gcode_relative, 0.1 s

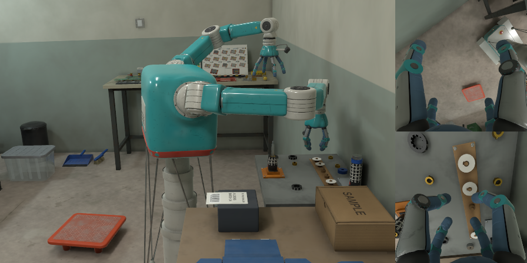R 488 -219 89, -1 -1 -100, 35 -94 0, 47, tips 0 -30 123, 31 0 123, 0 31 123, -30 0 123. L 489 275 295, 0 0 -100, 0 -100 0, 126, tips 0 73 123, 73 0 123, 0 -73 123, -73 0 123. Base. Camera -206 -1588 583, 18 95 -28, 98 -19 -4

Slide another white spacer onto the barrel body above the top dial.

T1 G91 G1 X4.1 Y0.1 Z-12.2 A-0.3 B0.2 C0.4 S47.5
